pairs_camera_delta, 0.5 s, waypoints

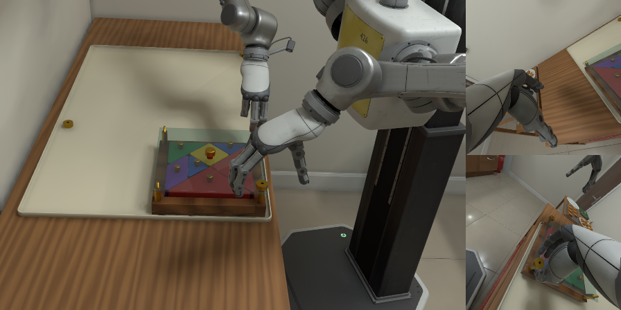R 58 -83 1361, -7 81 58, -3 58 -82, 34, tips 14 25 134, 26 76 136, 7 76 135, -11 43 71. L 65 41 961, -6 82 57, 97 -8 23, 104, tips 9 10 133, 25 -112 135, 6 -113 135, -11 -113 131. Base. Camera 810, 6 -82 -57

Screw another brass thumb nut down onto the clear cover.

R: position x=-3 y=+12 z=+5 rotation rx=-0.7 ry=-1.7 rz=-2.0 grip=-14 thumb thumb_x=+2 thumb_y=+7 thumb_z=+0 index index_x=+0 index_y=-8 index_z=-1 middle middle_x=+0 middle_y=-8 middle_z=+0 ring ring_x=+0 ring_y=+0 ring_z=+0 | L: position x=+0 y=+0 z=+0 rotation rx=-0.1 ry=+0.0 rz=+0.0 | base forward=+0 left=+0 turn_left=+0.0
